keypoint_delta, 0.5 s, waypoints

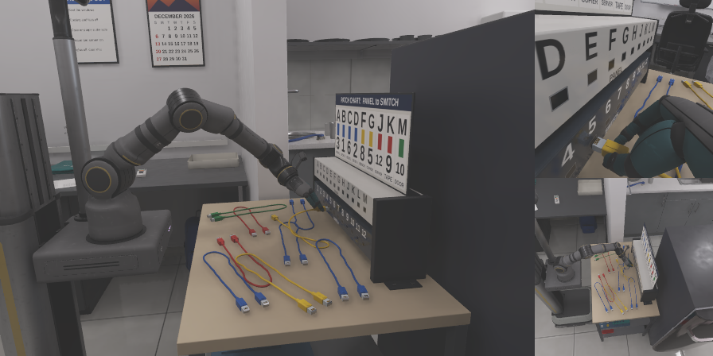R 143 326 984, 61 79 7, 13 -1 -99, 4, tips 13 28 104, 13 51 105, 5 38 53. Base. Camera 394, -1 23 97, 100 3 0

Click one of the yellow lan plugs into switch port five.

R508500501501499498499501506t500507498i501494498m500500499 B500500500
